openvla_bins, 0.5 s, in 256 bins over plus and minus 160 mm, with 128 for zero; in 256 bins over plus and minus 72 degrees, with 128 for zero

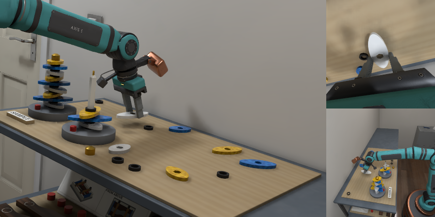R -91 10 1495, 15 88 44, -65 -25 71, 44. Base. Camera 417, 11 -97 -23

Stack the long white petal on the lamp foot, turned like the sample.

113 88 82 124 162 135 79 128 128 128
